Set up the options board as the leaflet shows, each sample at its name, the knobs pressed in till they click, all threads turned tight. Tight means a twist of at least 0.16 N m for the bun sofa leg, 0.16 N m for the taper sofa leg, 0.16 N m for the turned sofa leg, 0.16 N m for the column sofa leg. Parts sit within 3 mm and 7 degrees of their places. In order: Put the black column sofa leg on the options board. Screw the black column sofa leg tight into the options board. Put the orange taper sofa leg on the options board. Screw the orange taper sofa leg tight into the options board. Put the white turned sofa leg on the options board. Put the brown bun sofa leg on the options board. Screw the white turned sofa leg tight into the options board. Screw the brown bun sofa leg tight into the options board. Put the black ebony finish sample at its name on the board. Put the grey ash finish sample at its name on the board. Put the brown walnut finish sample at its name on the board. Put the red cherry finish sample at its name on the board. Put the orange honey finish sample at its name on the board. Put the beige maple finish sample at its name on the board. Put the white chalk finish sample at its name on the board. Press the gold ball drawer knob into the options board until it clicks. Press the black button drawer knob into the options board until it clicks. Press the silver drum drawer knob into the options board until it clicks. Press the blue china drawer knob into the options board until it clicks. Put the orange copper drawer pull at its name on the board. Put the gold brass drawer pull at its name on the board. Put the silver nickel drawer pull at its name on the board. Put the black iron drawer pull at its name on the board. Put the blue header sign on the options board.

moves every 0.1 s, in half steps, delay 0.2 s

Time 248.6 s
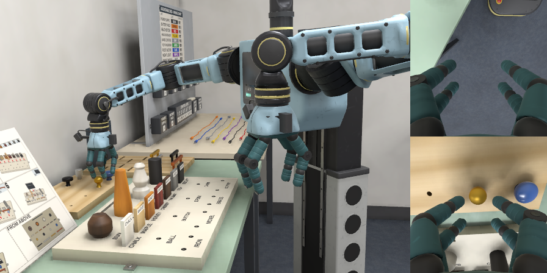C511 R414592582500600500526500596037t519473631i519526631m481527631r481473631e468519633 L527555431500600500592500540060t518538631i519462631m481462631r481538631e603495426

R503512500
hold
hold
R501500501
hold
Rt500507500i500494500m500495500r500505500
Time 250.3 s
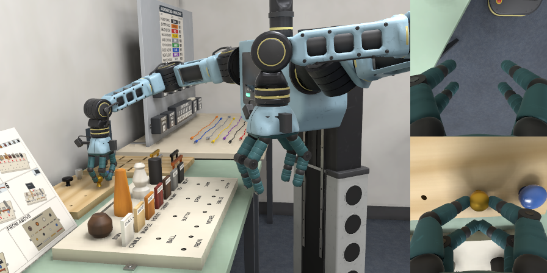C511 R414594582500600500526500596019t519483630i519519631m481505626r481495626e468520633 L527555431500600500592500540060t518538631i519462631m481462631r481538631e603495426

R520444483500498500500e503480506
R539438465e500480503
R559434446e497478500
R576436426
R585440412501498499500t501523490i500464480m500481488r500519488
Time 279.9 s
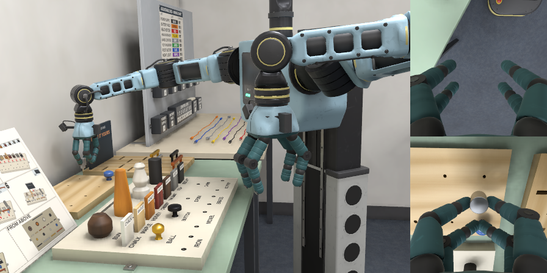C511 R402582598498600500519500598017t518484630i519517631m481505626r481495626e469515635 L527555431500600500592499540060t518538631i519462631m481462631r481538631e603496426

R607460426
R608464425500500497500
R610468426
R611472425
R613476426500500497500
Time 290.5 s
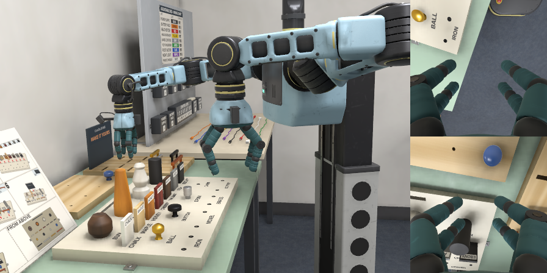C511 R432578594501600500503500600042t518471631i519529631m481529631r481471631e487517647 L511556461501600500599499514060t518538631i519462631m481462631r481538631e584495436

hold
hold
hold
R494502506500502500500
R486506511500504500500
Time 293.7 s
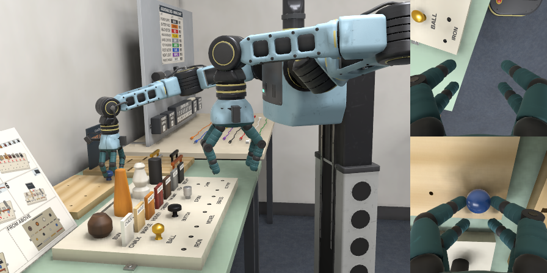C511 R418596600500600500515500599030t518477631i519523631m481522630r481478630e484525636 L512555461500600500599500514060t518538631i519462631m481462631r481538631e584495436

R504494501t500506499i500492498m500494499r500506499
R504486501t500516495i500476491m500480492r500520492
R501476501t500525490i500465482m500469483r500531483
R504466501t500525488i500463479m500471482r500529482
R514458503t500525489i500463480m500480488r500520488
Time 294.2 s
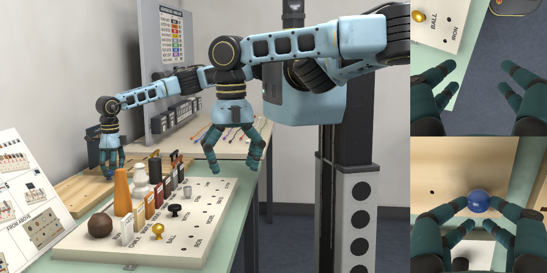C511 R418593600500600500515500599025t519480630i519521631m481505626r481495626e484524636 L512555461500600500599500514060t518538631i519462631m481462631r481538631e584495436

R531450506t500523490i500464481m500482489r500518489
R559446506500502500500t500522491i500465482m500483490r500517490
R586446505i500466483
R610448499m500484491r500516491
R622452490501502499500
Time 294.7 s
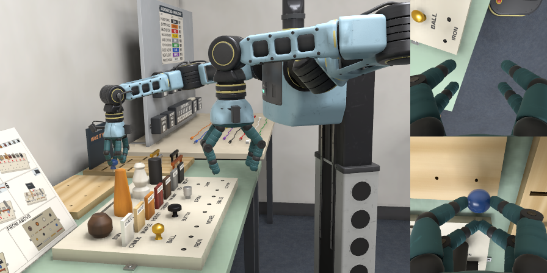C511 R426584601499600500516500599024t519480630i519521631m481505626r481495626e487519647 L512555461500600500599499514060t518538631i519462631m481462631r481538631e584495436

R629458480t500521492i500467484
R629462472503502497500r500515491
R629468463i500468485m500485492
R628474454500504497500t500520492r500515492
R628482448500504497500i500469485m500486492r500514492e501492501
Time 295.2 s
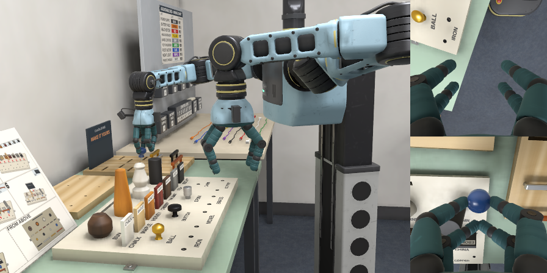C511 R453575596499600501517499599024t519480630i519521631m481505626r481495626e495516660 L512555461500600500599499514060t518538631i519462631m481462631r481538631e584495436

R625490442
R622504439503502497500t500519493i500470486m500487493r500513493
R620516436t500518493
R611538439i500471487m500488493
R601554443500502497500r500512493
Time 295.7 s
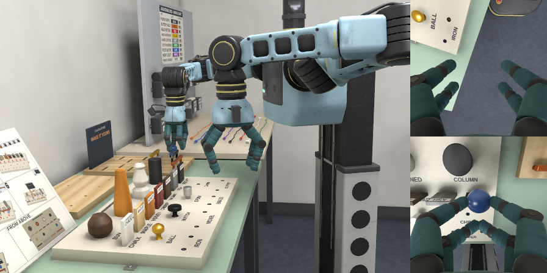C511 R479574584499600503519497598025t519480630i519521631m481505626r481495626e493516657 L512555461500600500599500514060t518538631i519462631m481462631r481538631e584495436

R577566459
R554568472
R531556486
R516540496
R506520500
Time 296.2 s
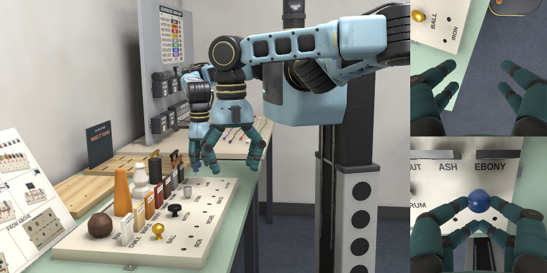C511 R494587575500600503520497598025t519480630i519521631m481505626r481495626e489524649 L512555461500600500599500514060t518538631i519462631m481462631r481538631e584495436

R504510501
R501504501
hold
hold
hold
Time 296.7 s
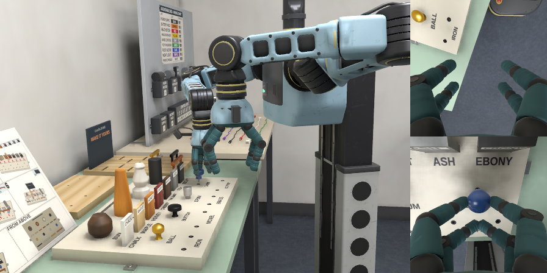C511 R495590575500600503520497598025t519480630i519521631m481505626r481495626e490526649 L512555461500600500599500514060t518538631i519462631m481462631r481538631e584495436

R500500500
R500502500
R500506500
R500508500
R501510501
R501510501
R503510503
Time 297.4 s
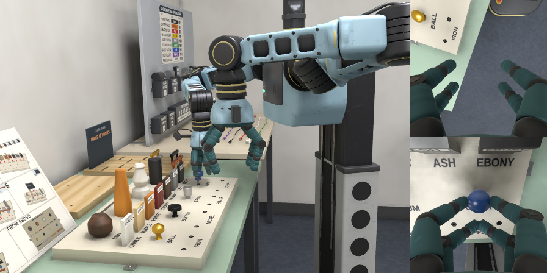C511 R494591574500600503520497598025t519480630i519521631m481505626r481495626e490526649 L512555461500600500599500514060t518538631i519462631m481462631r481538631e584495436

R503510503
R501508501
R500506503
R501504501
hold
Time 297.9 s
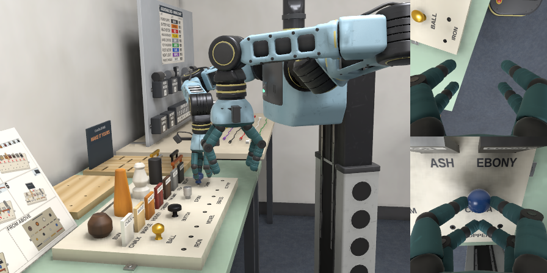C511 R494593575500600503520497598025t519480630i519521631m481505626r481495626e490527648 L512555461500600500599500514060t518538631i519462631m481462631r481538631e584495436

R501500501
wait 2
R501506501
R501512501
R501516501501500499500
R503518503
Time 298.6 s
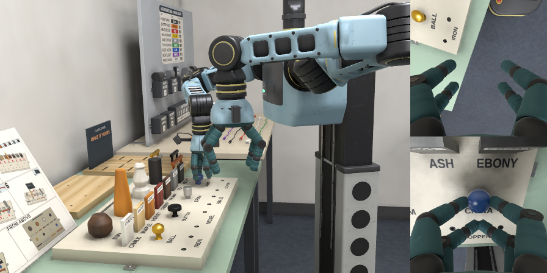C511 R494594575500600503520497598025t519480630i519521631m481505626r481495626e490528648 L512555461500600500599500514060t518538631i519462631m481462631r481538631e584495436

R501520501
R503520503t500519493i500469486m500487493r500514493
R503520503t500519493i500467485m500485492r500515492
Rt500520492i500466484m500484491r500516491
R503512503
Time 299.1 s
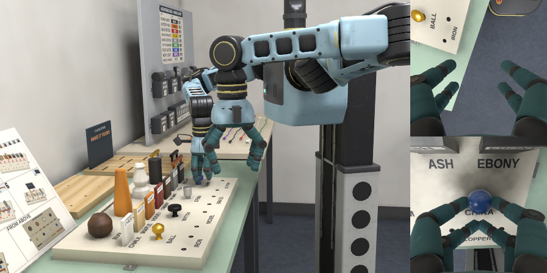C511 R494595574499600504520496598025t519481629i519523631m481506626r481495626e490528648 L512555461500600500599500514060t518538631i519462631m481462631r481538631e583495436

R503504503
R501496504
R503492503
R503490503
R503490503
R503490503t500519493i500468486m500485492r500515492
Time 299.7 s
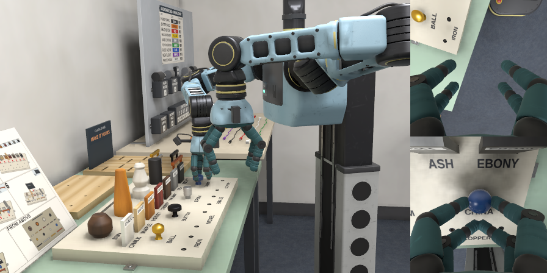C511 R494594574501600504520496598025t519481630i519522631m481505626r481495626e490528648 L511555461500600500599499514060t518538631i519462631m481462631r481538631e584496436

hold
Rt500519493i500470487m500487493r500513493
Rt500518493i500472487m500488493r500511493
Rt500517494i500474489m500490495r500510495
Rt500512496i500481493m500493497r500507497
Rt500504499i500493498m500498499r500502499
Rt500499500i500501500m500501500r500499500
Rt500497500i500503500m500503500r500497500
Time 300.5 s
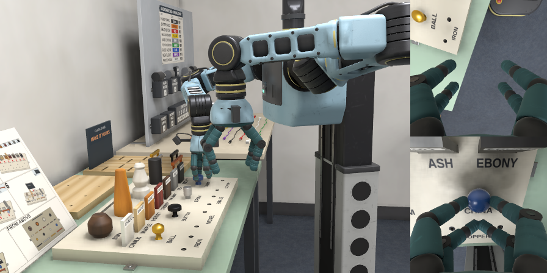C511 R494594575502600503520496598025t519480630i519522632m481506627r481494627e490528648 L512555461500600500599500514060t518538631i519462631m481462631r481538631e584495436

Rt500495500i500505500m500505500r500496500
R501494501t500491500i500507499m500515502r500485502
R501490501t500495500i500504499m500516503r500483503
R501478501m500514503r500485503
R501470504500502500500m500509502r500491502
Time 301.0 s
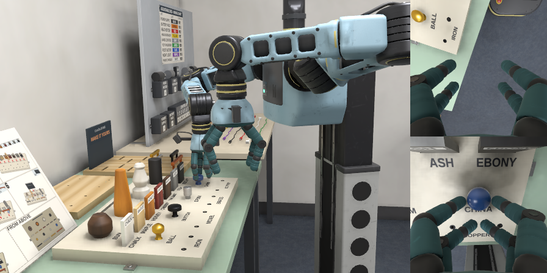C511 R494592575501600504520496598039t519472631i519528631m481515628r481485628e490527648 L512555461500600500599500514060t518538631i519462631m481462631r481538631e584495436

R501460513499510501500r500495501e503476514
R498456527499522501500m500503501
R491454554499540501500
R481458580499558501500
R468470601499578501500m500501500
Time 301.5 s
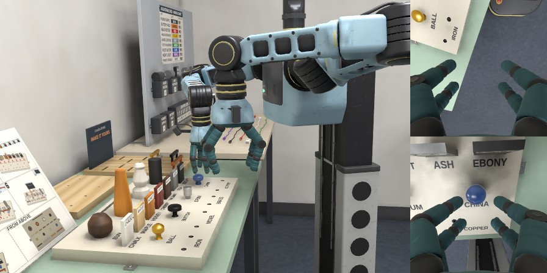C511 R494585577501600503528497596040t519472631i519528631m481527631r481473631e491522653 L512555461500600500599500514060t518538631i519462631m481462631r481538631e584495436

R458482614500594503500
R449494620500606503500
R445504621500612503500
R442512618499612501500
R442516618499606501500
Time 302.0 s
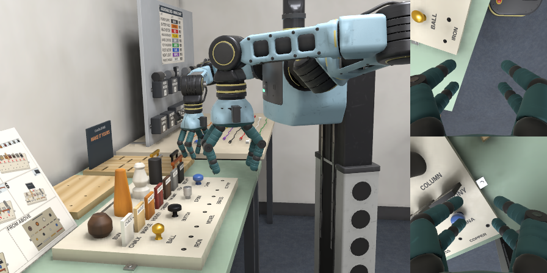C511 R484580602500600501585499553040t519472631i519528631m481528631r481473631e509518673 L512555461500600500599500514060t518538631i519462631m481462631r481538631e584495436

R445520615500596500500
R449522614501584501500
R458522600501560501500
R469522583501538501500
R481518558501518501500
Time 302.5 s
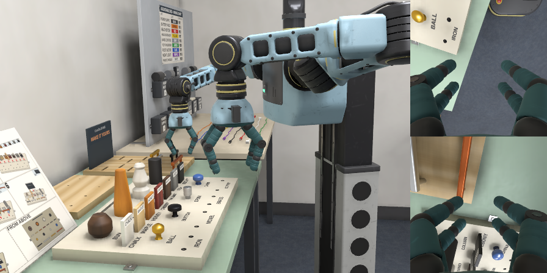C511 R472585626501600500599499487040t519472631i519528631m481528631r481473631e524515681 L512555461500600500599500514060t518538631i519462631m481462631r481538631e584495436

R490516538
R497508520
hold
R501500501
hold
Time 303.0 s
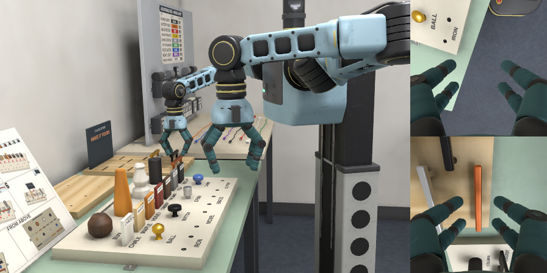C511 R469588635500600500598500479040t519472631i519528631m481528631r481473631e527514682 L512555461500600500599500514060t518538631i519462631m481462631r481538631e583495436

hold
hold
hold
R503498497
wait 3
R500510500
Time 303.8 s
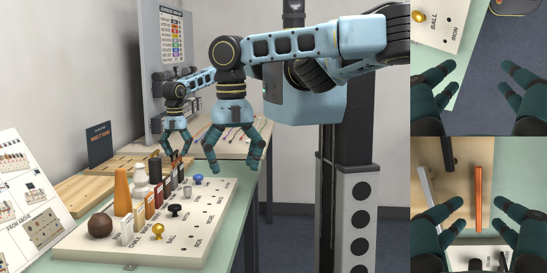C511 R470588634500600500598500479040t519472631i519528631m481528631r481473631e526514682 L512555461500600500599500514060t518538631i519462631m481462631r481538631e583495436

R500520500
R501530501
R501532501
R501528501
R501520501
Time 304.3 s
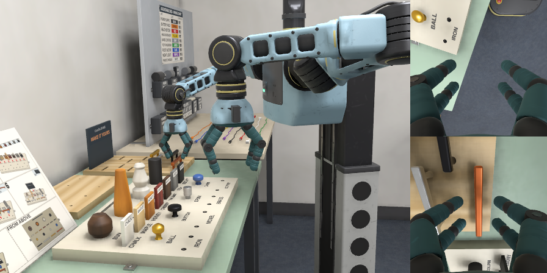C511 R469592634500600500598500479040t519472631i519528631m481528631r481473631e525515682 L512555461500600500599500514060t518538631i519462631m481462631r481538631e583495436

R503512500
hold
hold
hold
Rt500504500i500495500m500495500r500504500
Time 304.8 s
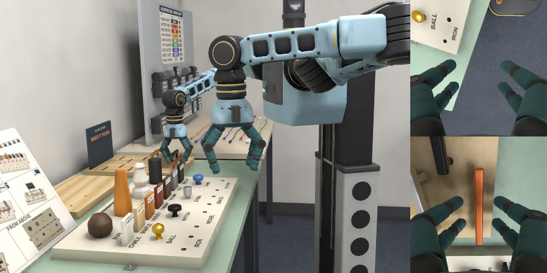C511 R469595634500600500598500479040t519472631i519528631m481528631r481473631e525516681 L512555461500600500599500514060t518538631i519462631m481462631r481538631e584495436

hold
Rt500504500m500495500
Rt500504500i500496500m500495500r500504500
Rt500504500i500496500m500495500r500504500
Rt500504500i500496500m500495500r500504500
Rt500504500i500496500m500495500r500504500
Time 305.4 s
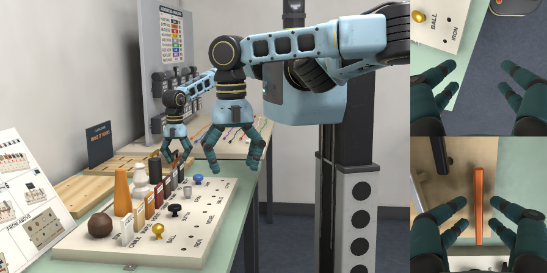C511 R469595634500600500598500479028t519478631i519522631m481521631r481478631e525516681 L512555461500600500599500514060t518538631i519462631m481462631r481538631e583495436

Rt500504500i500496500m500495500r500504500
Rt500504500i500496500m500495500r500504500
Rt500504500i500496500m500495500r500504500
Rt500504500i500496500m500495500r500504500
Rt500504500i500496500m500495500r500504500
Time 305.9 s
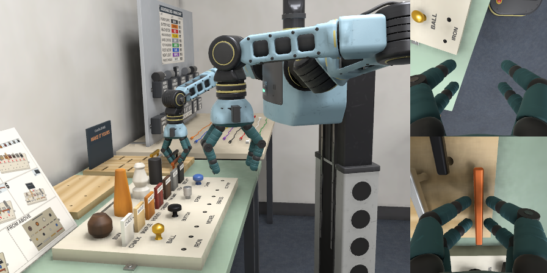C511 R469595634500600500598500479015t519485631i519516631m481513631r481484631e525516681 L512555461500600500599500514060t518538631i519462631m481462631r481538631e583495436

Rt500504500i500499500m500495500r500504500
Rt500499500i500502500m500500499r500504500
Rt500504498i500493497m500490496r500507497
Rt500514493i500478489m500476487r500520489
Rt500522488i500467480m500465477r500532479
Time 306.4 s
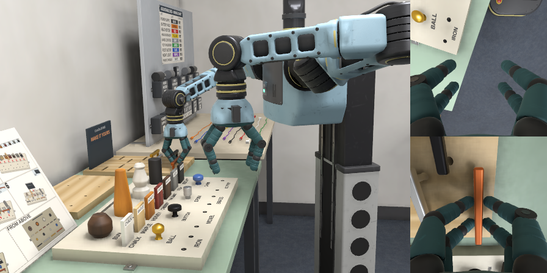C511 R469595634500600500598500480010t519487631i519514630m481512631r481487631e525516681 L512555461500600500599500514060t518538631i519462631m481462631r481538631e583495436

Rt500523488i500467479m500464475r500534477
Rt500522488
R500492500
R500486500
R500474500
R501464499
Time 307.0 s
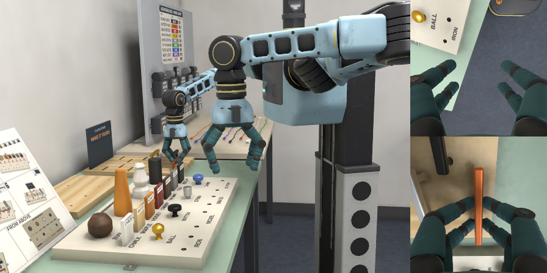C511 R469594634500600500598500480005t519489629i519511629m481510631r481489630e525516682 L512555461500600500599500514060t518538631i519462631m481462631r481538631e583495436

R506454492
R513446482
R526438461
R539436440
R552444419499500499500
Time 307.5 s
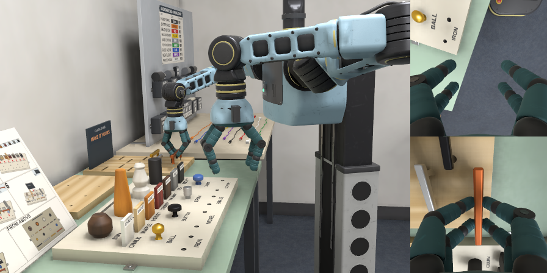C511 R470586632500600500598500479005t519489629i519511629m481510631r481489630e526514682 L512555462500600500599500514060t518538631i519462631m481462631r481538631e583495436

R561456402e462500487
R566474393e448504478
R569490388e433512468
R571504386497500497500e424518459
R572516388e416526445
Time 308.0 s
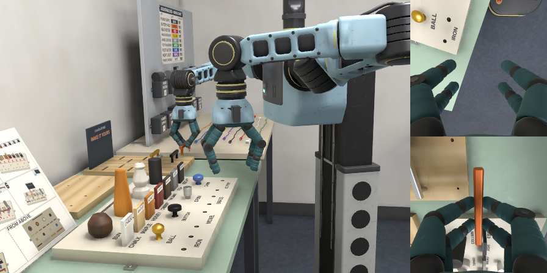C511 R482576614500600500598500479005t519489629i519511629m481510631r481489630e518515679 L512555461500600500599500514060t518538631i519462631m481462631r481538631e583495436

R569522388e409530430
R568528389497498497500
R566530391
R565532395
R556532406
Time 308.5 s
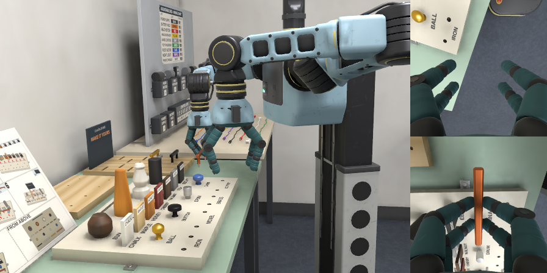C511 R497581587501600499598499480005t519489629i519511629m481510631r481489630e499521664 L512555461500600500599500514060t518538631i519462631m481462631r481538631e583495436

R545530423
R532526449
R519520471
R511512489
R504506496
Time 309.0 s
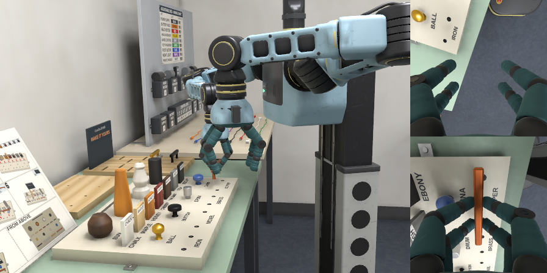C511 R506587572502600499598498480005t519489629i519511629m481510631r481489630e490529647 L512555461500600500599500514060t518538631i519462631m481462631r481538631e584495436

hold
hold
hold
hold
hold
R501500504
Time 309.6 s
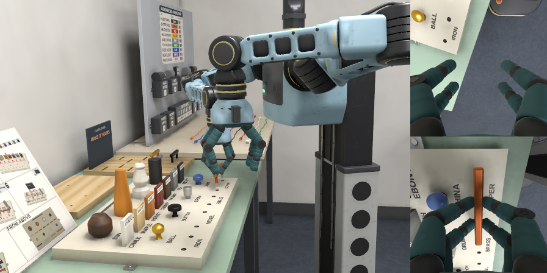C511 R506588571502600498598498480005t519489629i519511629m481510631r481489630e490530646 L512555461500600500599500514060t518538631i519462631m481462631r481538631e584495436

hold
Rm500464474
R503498503
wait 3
R504502501501500501500
R504506501
R504508501503498503500
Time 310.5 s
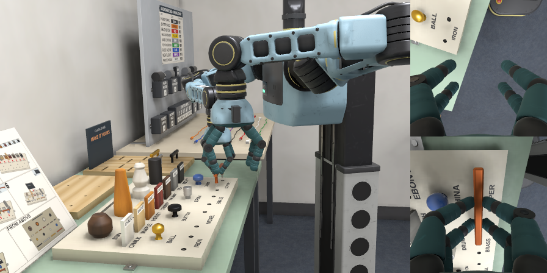C511 R507588571502600499598498480005t519489629i519511629m481510631r481489630e490530647 L512555461500600500599500514060t518538631i519462631m481462631r481538631e584495436

R504510501
R504514501
R504516501500500500500
R501516501
R501514501
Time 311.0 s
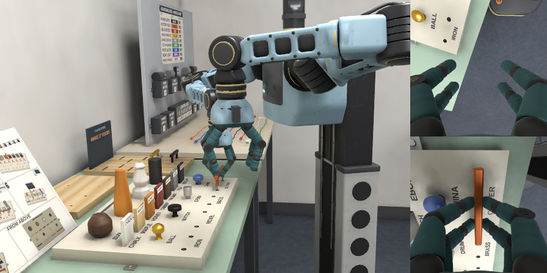C511 R507591571501600500598499481005t519489629i519511629m481510631r481489630e490531646 L512555461500600500599500514060t518538631i519462631m481462631r481538631e584495436

R501512501
R501508501
R501504501
R501502501
hold
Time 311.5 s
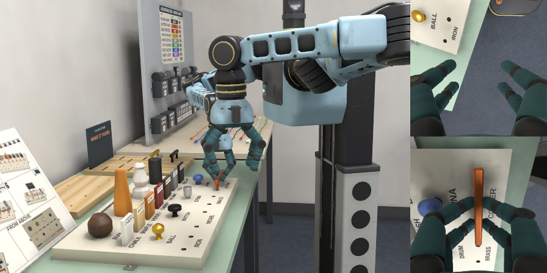C511 R507594571501600500598499481005t519489629i519511629m481510631r481489630e490532646 L512555461500600500599500514060t518538631i519462631m481462631r481538631e584495436

hold
Rt500511495i500482491m500480489r500518491
Rt500499500i500500501m500501500r500501500
Rt500498500i500502500m500502500r500498500
Rt500496500i500504500m500504500r500496500
R503498503
R503492503
R501482501t500498500i500502500m500504500r500498500
R500474503t500498501i500503501m500504500r500498501
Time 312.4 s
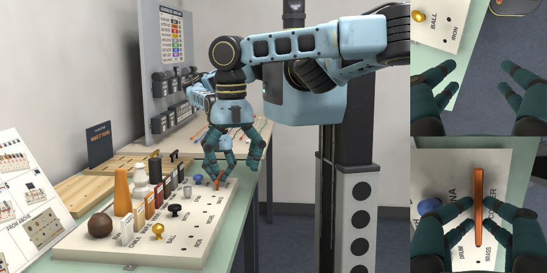C511 R507593571501600500598499481014t519485630i519515630m481514631r481485630e490532646 L512555461500600500599500514060t518538631i519462631m481462631r481538631e584495436

R494466511t500498501i500503501r500497501e497476511
R486462522t500498501i500503501m500502500
R470464546
R454470567
R441478588
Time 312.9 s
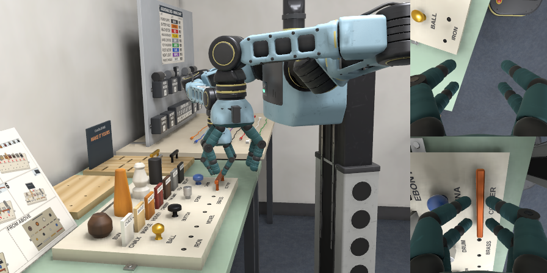C511 R505586574501600500598499481020t519482631i519518631m481519631r481482631e491528650 L512555461500600500599500514060t518538631i519462631m481462631r481538631e584495436

R432486602
R429492611
R429498614501502501500
R429500614
R431502612
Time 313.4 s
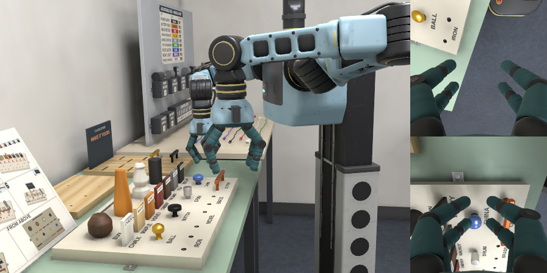C511 R492583593501600499598499481021t519482631i519519631m481519631r481481631e506520670 L512555461500600500599500514060t518538631i519462631m481462631r481538631e584495436

R432504614
R432504614
R432504614
R431506612
R431506612501502501500
